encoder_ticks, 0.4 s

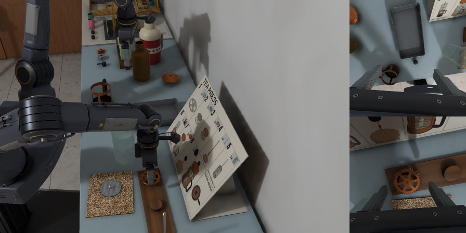R joints 5 51 27 83 -46 64 30, 540 -119 62, 0 0 -100, 17 -99 0, 87. L joints -19 12 -9 86 -18 86 12, 433 231 302, 0 0 -100, 0 -100 0, 110. Torso joints 458. Base. Camera 657 -877 912, -4 78 -63, 100 6 1
2108,2625,2355,2990,1526,2778,2387,87,1836,2183,1946,3026,1843,3027,2181,110,458,0,0,2048

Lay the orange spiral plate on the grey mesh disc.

2109,2658,2335,2995,1508,2737,2398,87,1836,2183,1946,3026,1843,3027,2181,110,458,0,0,2048
